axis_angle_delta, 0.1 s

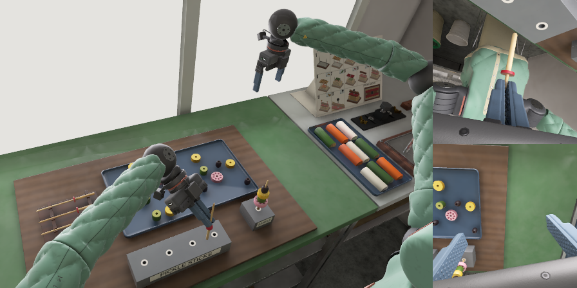R 762 -337 1197, 0 0 -100, 0 -100 0, 110. L 539 122 1046, -78 -20 -59, 24 -97 1, 3. Base. Camera 208 533 1809, 48 -56 -67, -68 -72 12

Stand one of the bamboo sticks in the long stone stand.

right position: 0.0 0.0 0.0
left position: -0.2 -0.3 -0.5; rotation: 0.25 0.73 0.63 1.4
base: 0.0 0.0 0.0
